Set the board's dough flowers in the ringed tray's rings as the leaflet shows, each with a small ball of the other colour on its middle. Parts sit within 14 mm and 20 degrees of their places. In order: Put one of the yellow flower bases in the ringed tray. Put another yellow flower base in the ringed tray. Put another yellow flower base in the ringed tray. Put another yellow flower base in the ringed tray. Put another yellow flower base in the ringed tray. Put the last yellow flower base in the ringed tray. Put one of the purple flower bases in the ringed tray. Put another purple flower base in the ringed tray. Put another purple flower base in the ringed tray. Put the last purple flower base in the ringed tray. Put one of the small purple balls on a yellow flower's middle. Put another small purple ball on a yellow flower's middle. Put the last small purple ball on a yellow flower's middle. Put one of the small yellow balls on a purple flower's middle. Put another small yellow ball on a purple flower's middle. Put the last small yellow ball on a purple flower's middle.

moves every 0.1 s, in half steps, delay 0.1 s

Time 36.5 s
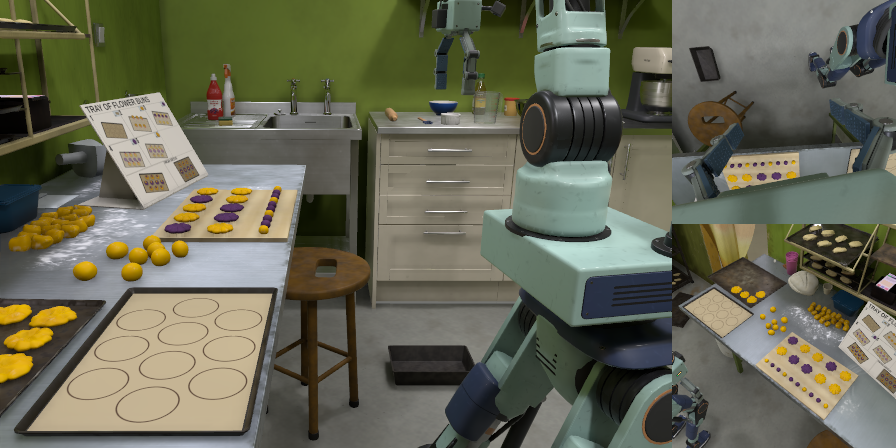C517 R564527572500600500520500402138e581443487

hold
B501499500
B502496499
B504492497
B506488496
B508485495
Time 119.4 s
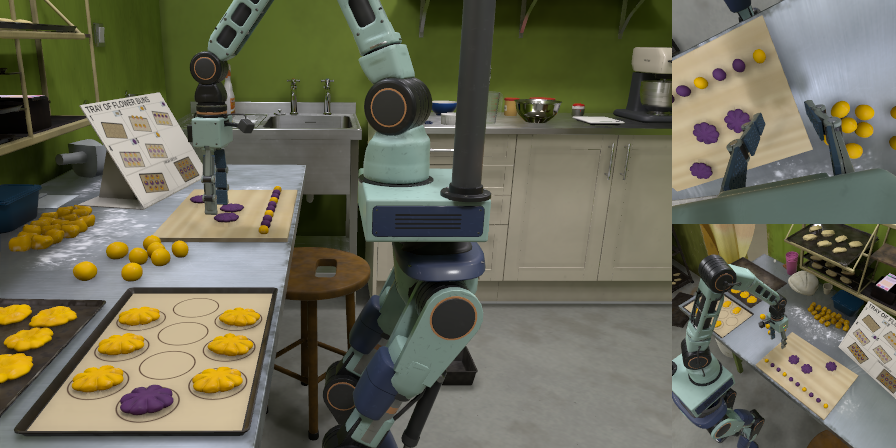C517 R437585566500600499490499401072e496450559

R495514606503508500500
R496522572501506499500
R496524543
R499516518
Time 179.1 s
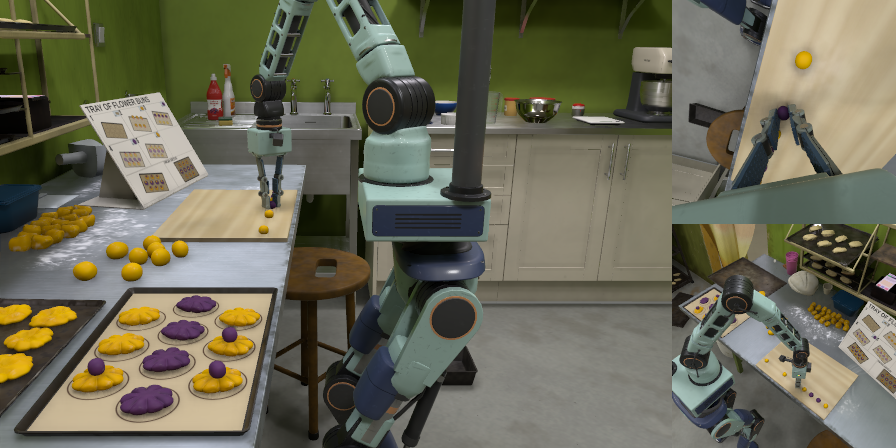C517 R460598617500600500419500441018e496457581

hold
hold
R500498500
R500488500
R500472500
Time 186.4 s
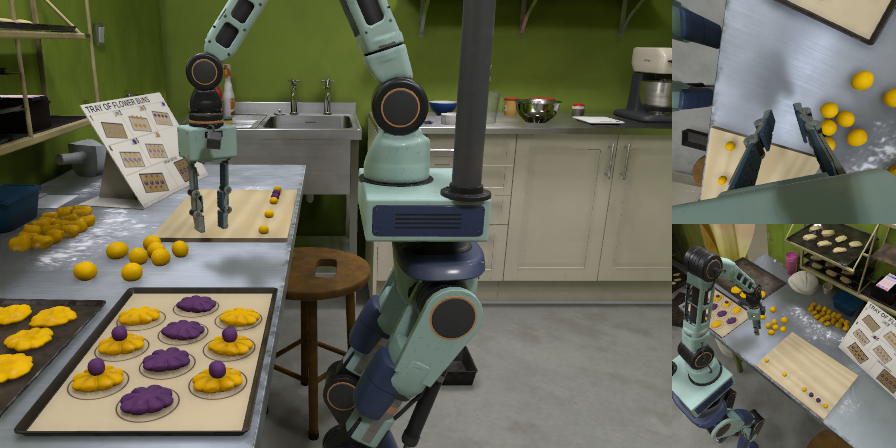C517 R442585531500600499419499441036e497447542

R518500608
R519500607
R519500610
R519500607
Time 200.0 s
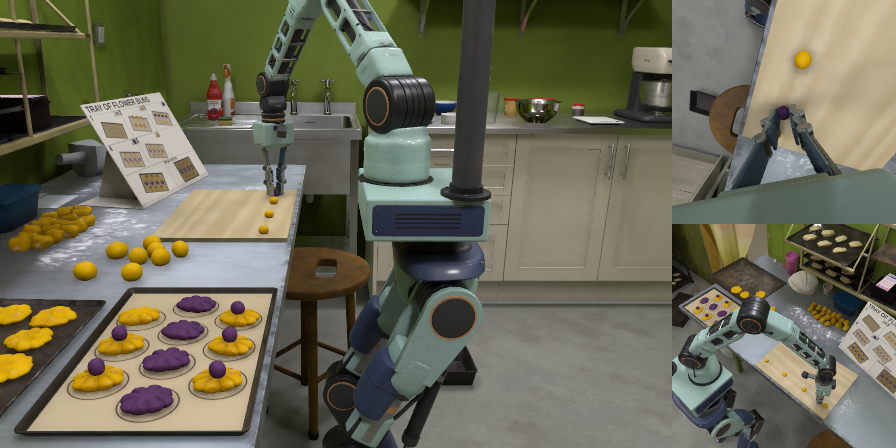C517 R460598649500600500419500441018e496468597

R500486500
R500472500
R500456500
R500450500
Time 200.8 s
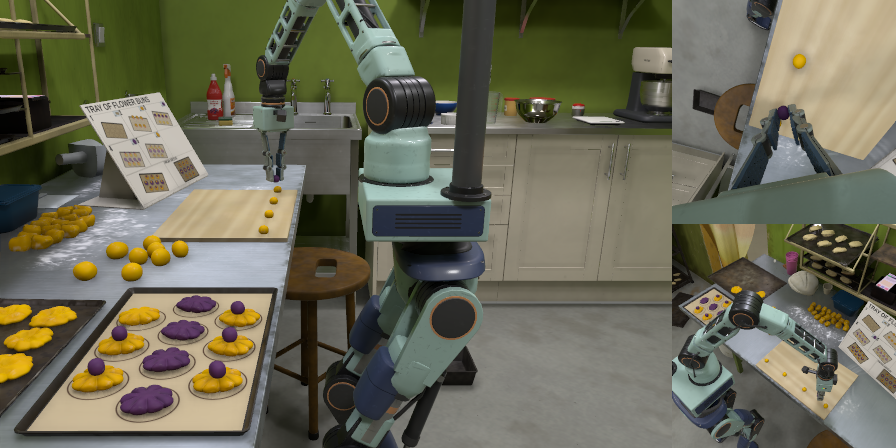C517 R460588649500600500419500441018e499463593

R496492483
R494484462
R487482431
R482488407
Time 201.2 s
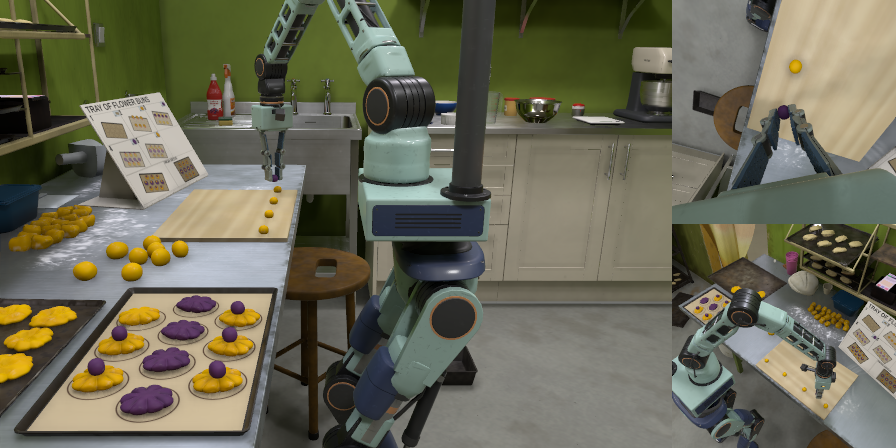C517 R459587645500600500419500441018e499461590

R480494395
R481496393
R481498390
R478500391
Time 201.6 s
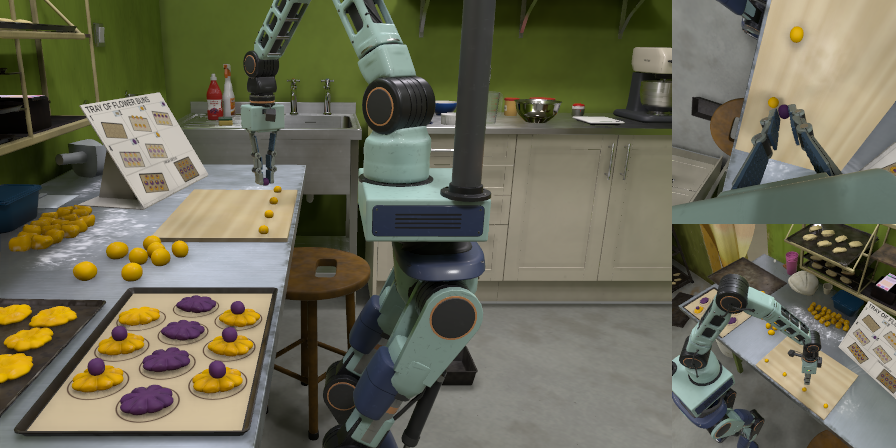C517 R455585623500600501419500441018e500454578

R479502392
R479500392
R479500389
R478500391
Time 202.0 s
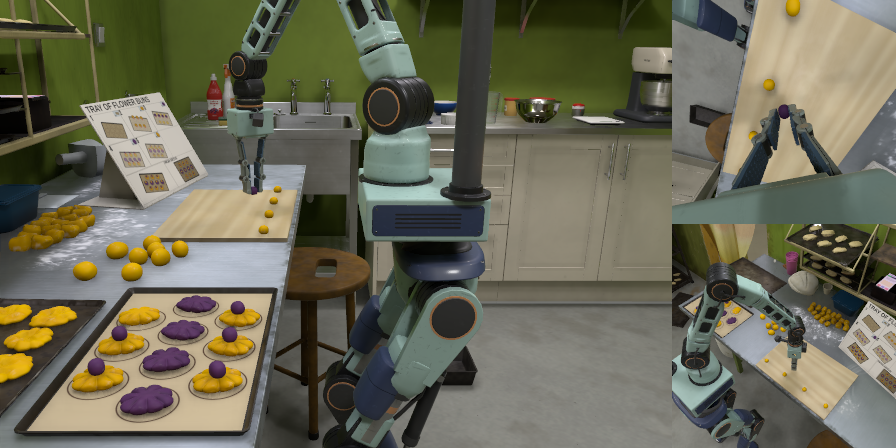C517 R451585600500600501419501441018e500450566

R479500389
R479500392e503492467
R481500390
R478500391
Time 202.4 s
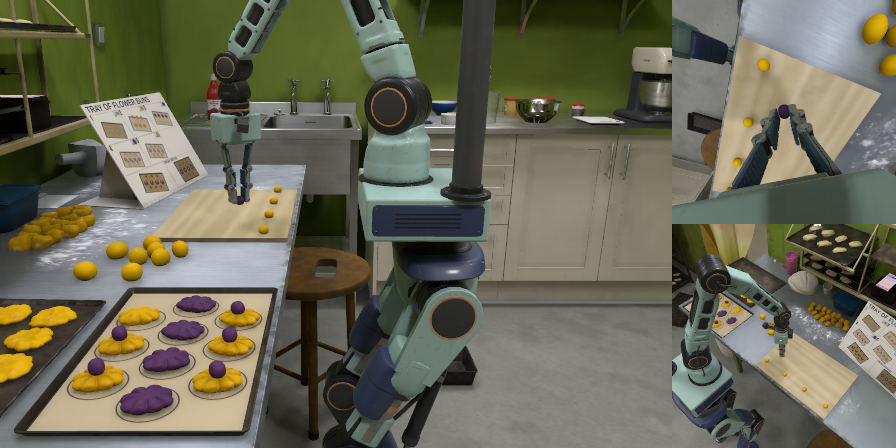C517 R446585576500600501419501441018e500447557

R478500391
R479500392
R481500393
R481500390
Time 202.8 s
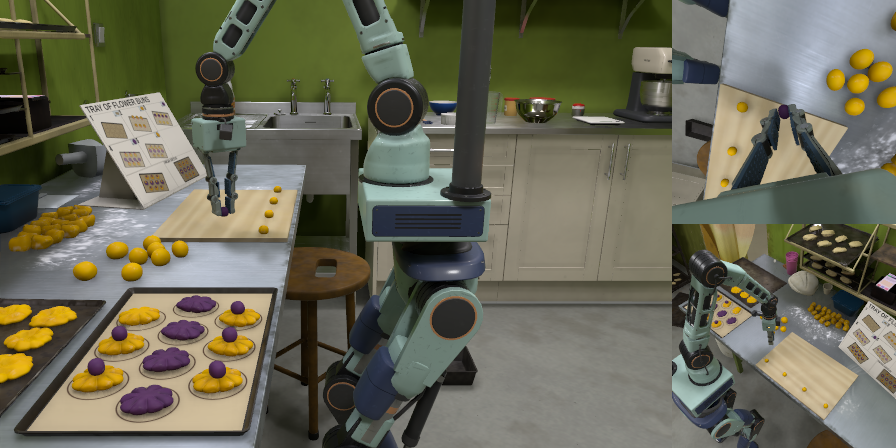C517 R442585552501600501419501441018e498447549

R479500392
R478500391
R479502392
R481500390
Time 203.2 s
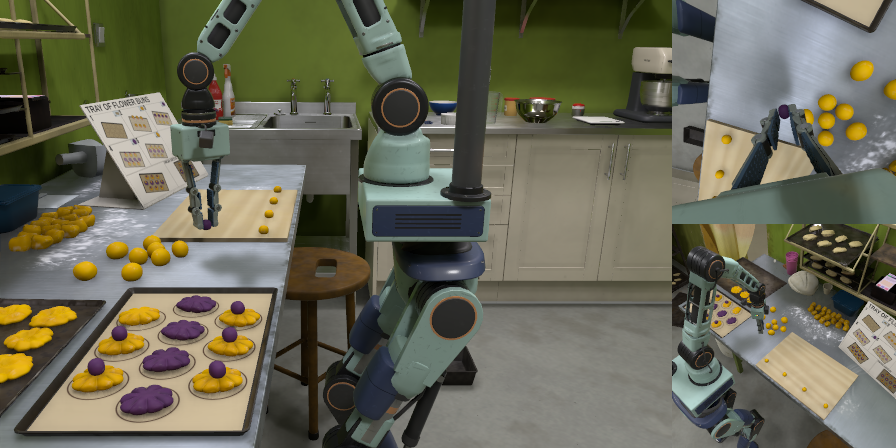C517 R438585529501600501419501441018e494449541

R479500389
R479500392
R479500392
R481500390e473522462
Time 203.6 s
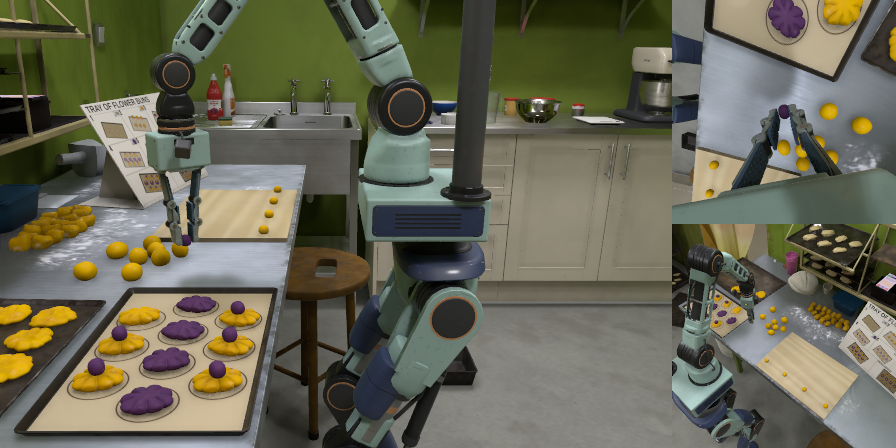C517 R433585505501600501419501441018e488452532

R479502392
R478504391
R479510392
R481520399
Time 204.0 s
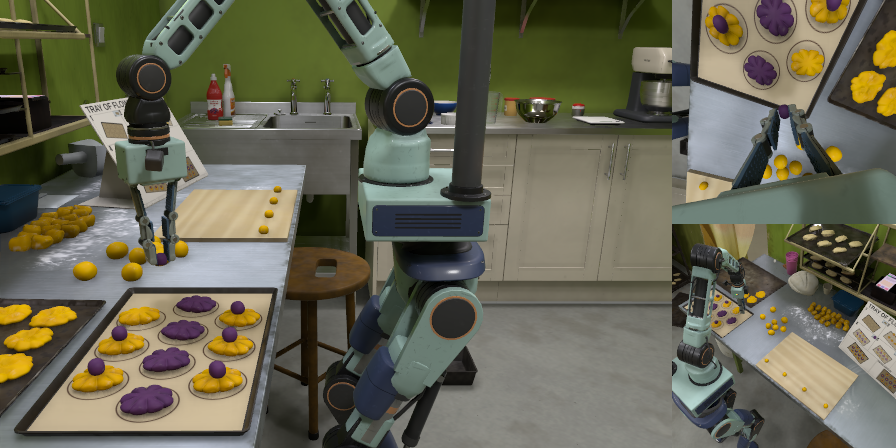C517 R429585481501600501419501441018e482458521

R485538419
R489550447
R495544476
R500534492
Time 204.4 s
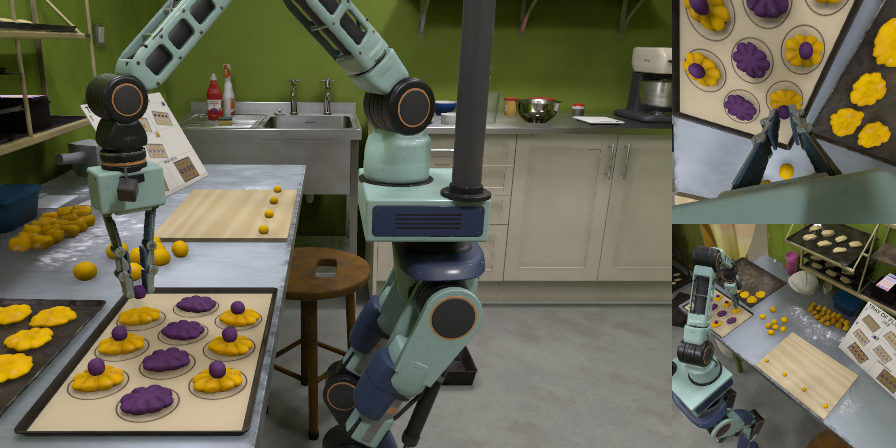C517 R426593464501600501419502441018e475468510

R500518500
R500508503499500501514
R500502503
hold
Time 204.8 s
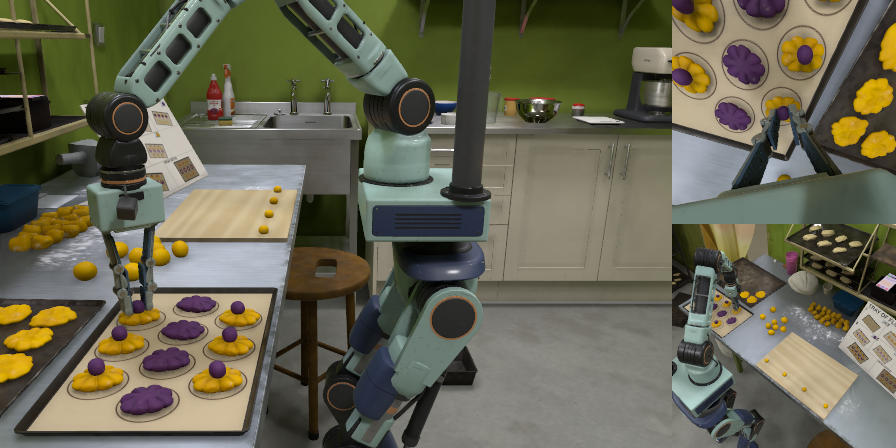C517 R426598462500600501419501441019e474470508

hold
hold
hold
R500480500
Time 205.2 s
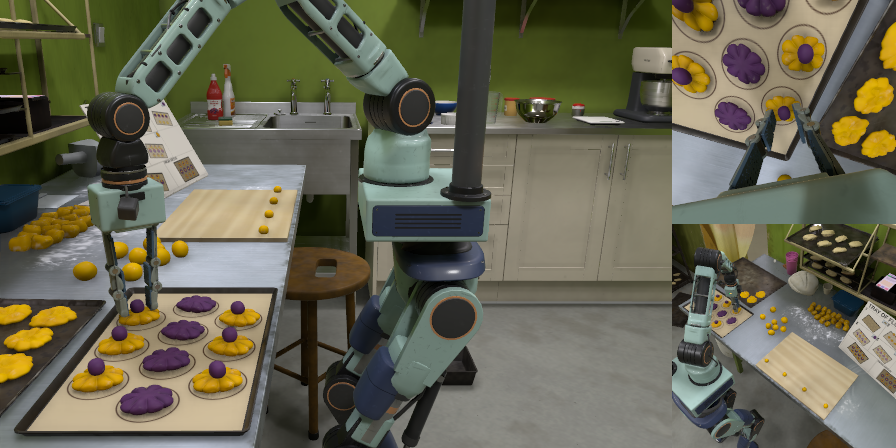C517 R426598463500600500419500441032e474470508

R502460504
R511448532
R523448564500500500504
R529462586
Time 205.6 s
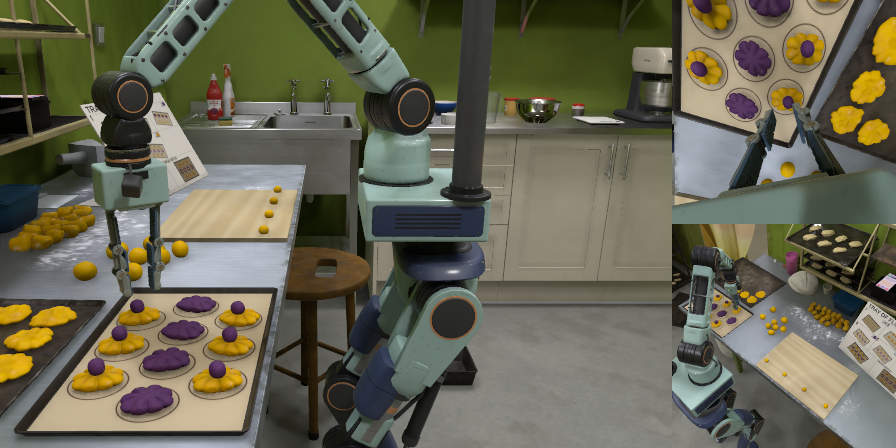C517 R427589467500600500419500441032e477465512

R536480600
R537494602
R538498607
R538500607e534470555
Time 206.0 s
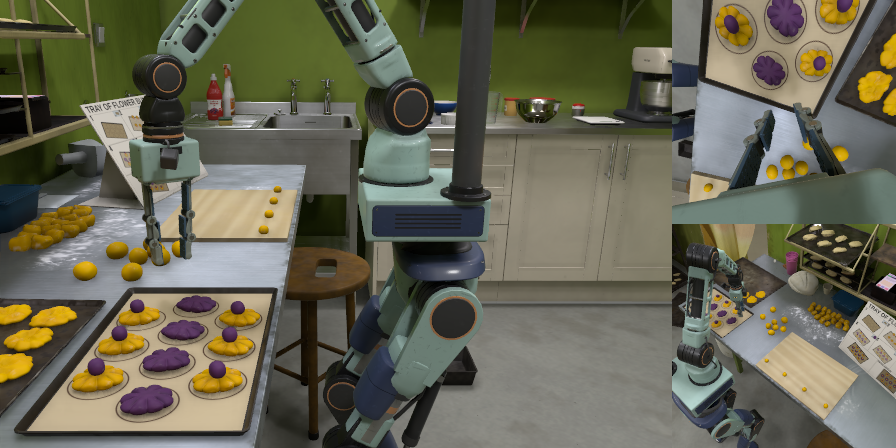C517 R435585489499600500419499441036e486455524

R536500603
R536500603
R537500604
R538500607
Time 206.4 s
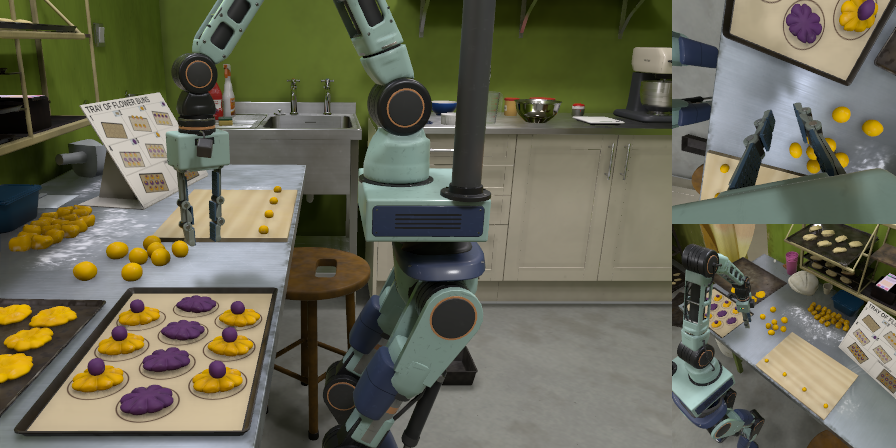C517 R443585512500600500419499441036e494449535

R536500606
R537500604
R539500606
R536502606
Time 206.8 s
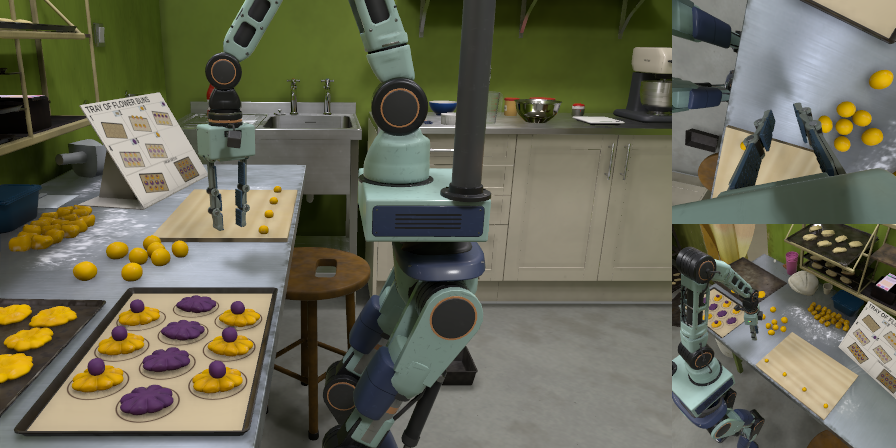C517 R451585535500600499419499441036e503445542

R536504606
R536510600
R534516593
R523522570
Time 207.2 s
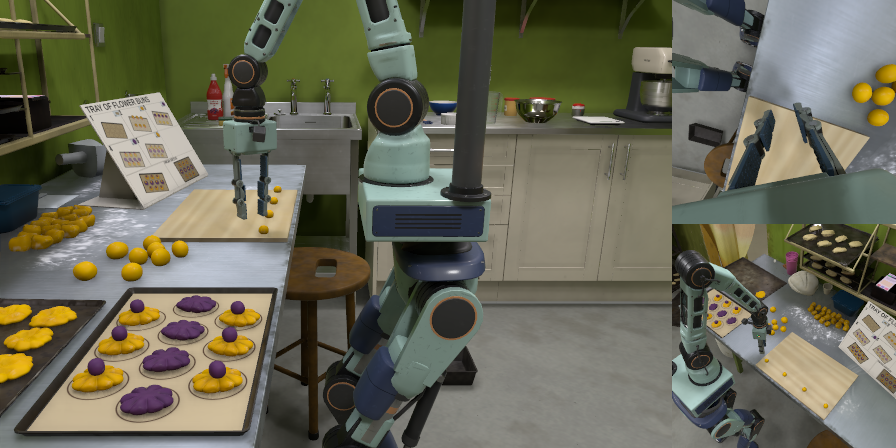C517 R459586557500600499419499441036e508444548

R515522540
R506516517
hold
hold
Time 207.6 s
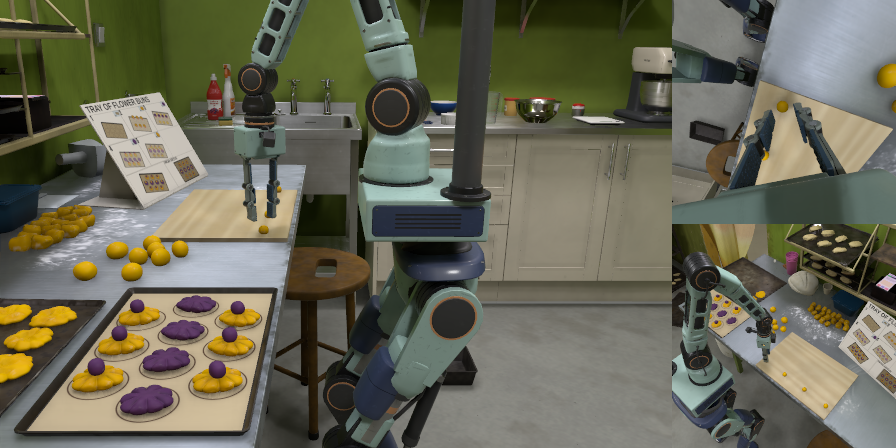C517 R462590565500600499419500441036e505445553

hold
R501516501
R504532501
R504538501
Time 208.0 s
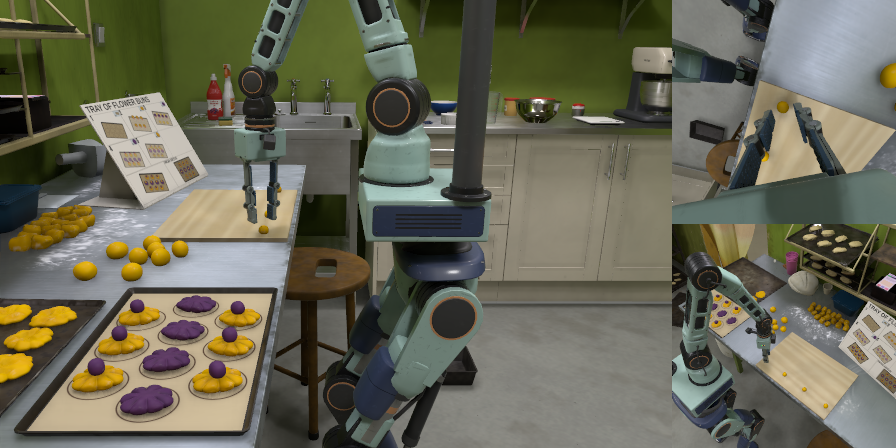C517 R462593565500600500419500441036e504445553

R501532501500500500482
R500520500
R499508499
hold
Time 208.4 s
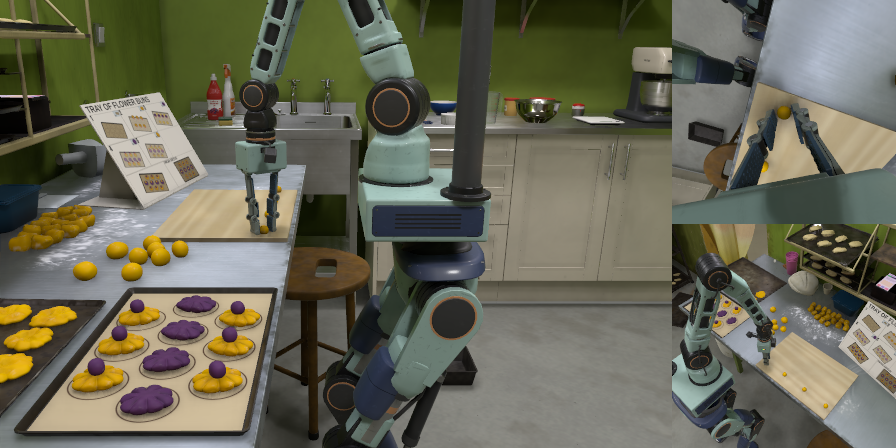C517 R462598565500600500419500441023e497448555

hold
R500500500
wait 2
R500498500
R500486500
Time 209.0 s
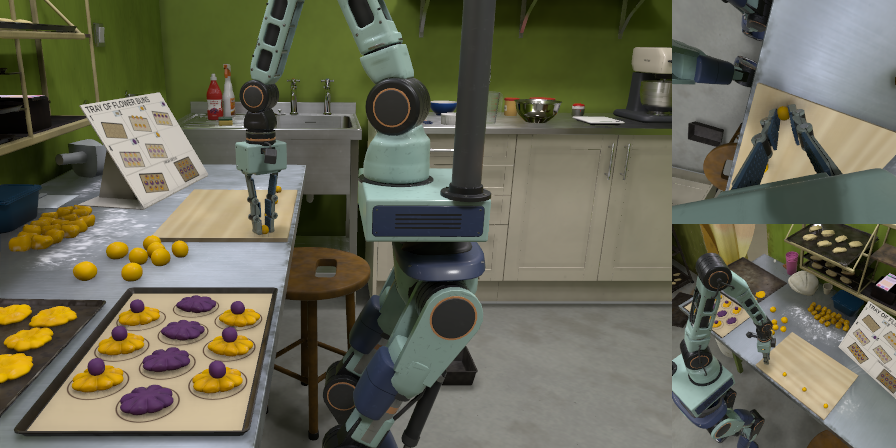C517 R462598565500600500419500441018e497448555

R500472500
R500456500
R500452500
R500466500
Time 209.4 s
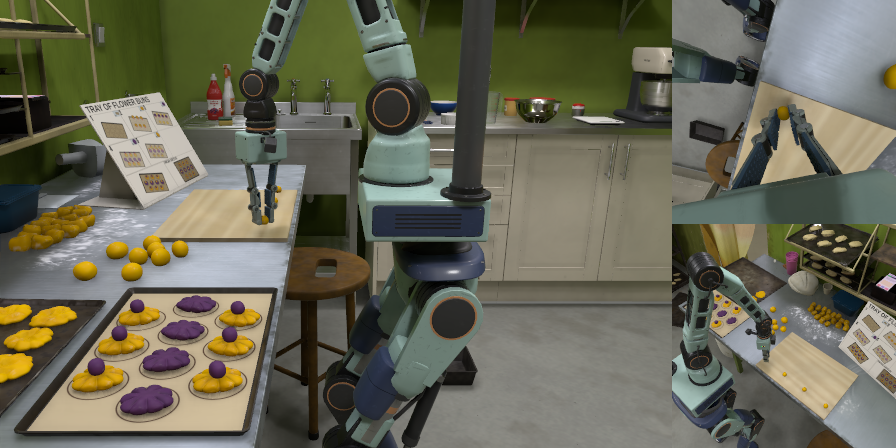C517 R462591565500600500419500441018e503446553

hold
hold
hold
R501492484
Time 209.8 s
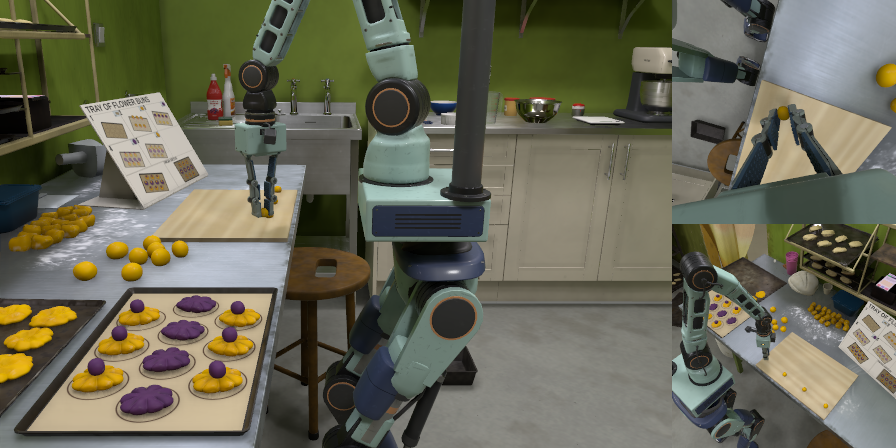C517 R462589565500600500419500441018e507444552

R497484465
R493482434
R490488407
R489494393
